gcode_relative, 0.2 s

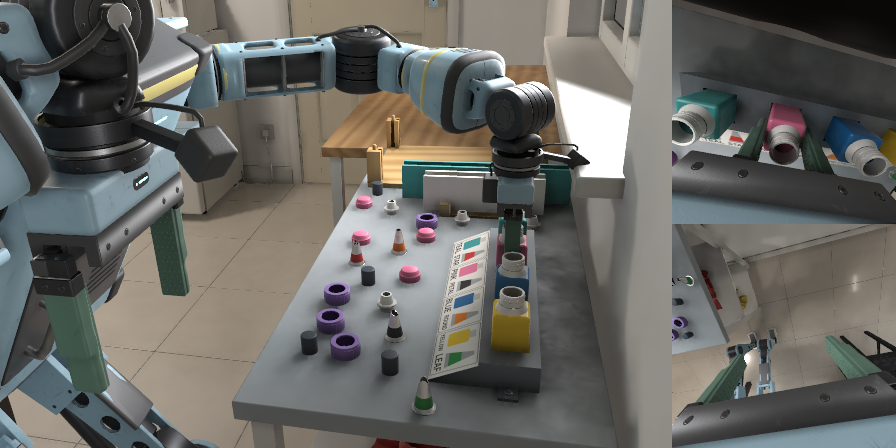R 341 -314 270, 0 0 -100, 0 -100 0, 110. L 614 240 70, 0 -1 -100, -2 -100 1, 43. Base. Camera 581 -666 515, -23 88 -41, 97 23 -5

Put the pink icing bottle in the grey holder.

T2 G91 G1 X0.0 Y-0.1 Z-0.6 A0.0 B0.0 C0.0 S37.5
